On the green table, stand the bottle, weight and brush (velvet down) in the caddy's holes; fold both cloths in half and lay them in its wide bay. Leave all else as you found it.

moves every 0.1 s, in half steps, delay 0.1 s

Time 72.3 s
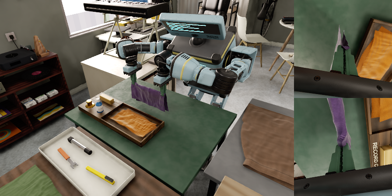C534 R471658519502600501436501423002e453622589 L515657482500600500435500424002e583616446

R451524415e507506439 L453524419498500501500
R454536429495500503500 L455536431496498505500
R458546441494500506500 L458544443494498506500
R460550449492500507500 L459550450494500506500
R461552453492500507500 L461552453492500507500e485520510
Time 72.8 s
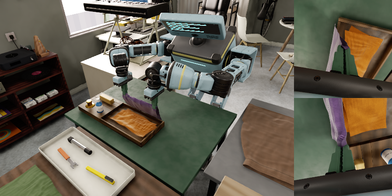C534 R459666499499600498436498423002e455625575 L502665462498600498436497423002e579621449

R459554454492500507500 L461552453492500507500e484514513
R461552453494500506500 L461550453494500506500e480520518
R461552453494500506500 L461550453494500506500
R461552453492500507500 L462552455492500507500
R461550453492500507500 L462550455491500505500
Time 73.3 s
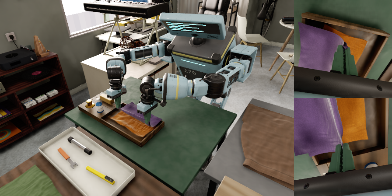C534 R448680486495600493436491424002e458631566 L492679449493599492436490424002e572627454

R467542461494500506500 L467542461493500504500
R475534471496500505500 L475532471496500505500
R486520483 L486518483
R496508493 L495506496498500501500
hold
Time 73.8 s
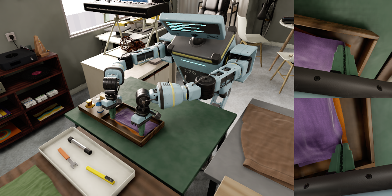C534 R442688478491599489437486424002e461635560 L485687441490599489436485424002e567631460

hold
R497500499498500501516 L498500496500500500516
R495498496 L494500494
R492498490 L492500493
R492496489 L491498491
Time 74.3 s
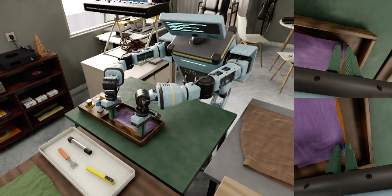C534 R441688477491599488437485424018e461634559 L484687440490599488436485425018e565631462

R492494489 L492494489
R492486490 L491486491
R494472494 L494472494
R500456500500500500532 L500456500500500500532
R509438513 L510440510
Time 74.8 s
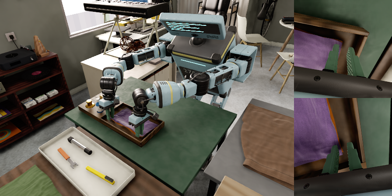C534 R439683475491599488437485424018e462631557 L482682438490599488436485424018e562628467

R517430527 L523428521
R526434543 L536436533e555464438
R533448552 L544448542500500500500e555468442
R538452561 L552454549e556472449
R543450565 L557452553
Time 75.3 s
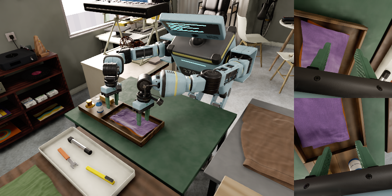C534 R446667485491599488437485424050e457625569 L491666446490599488436484425050e575619452

R542452564 L556454552
R540458560502500499500 L551458547
R530466547e493480538 L539468538
R520478532 L527478528
R511488517 L515488515
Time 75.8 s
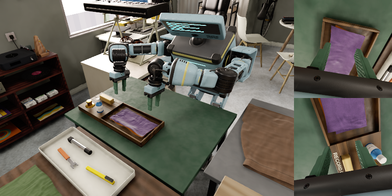C534 R455655500490599488437485424050e454620582 L504656458490599488436484424050e584614445

L505496504500500500500
R500500500
hold
hold
hold
